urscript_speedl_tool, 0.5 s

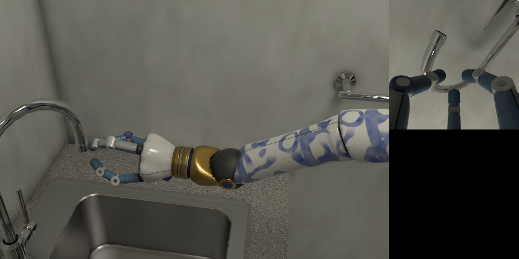R -185 538 668, -98 0 20, -20 -1 -98, 26, tips 0 -22 146, 18 10 147, -18 10 146. Camera 1696, 0 59 81, 100 1 0

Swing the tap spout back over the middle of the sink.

speedl(in_tool([0.000, -0.064, 0.008, -0.37, 0.00, 0.00]), a=5)
rq_move(144)
set_thumb([0.000, -0.022, 0.000])
set_index([0.018, 0.012, 0.000])
set_middle([-0.021, 0.012, 0.000])
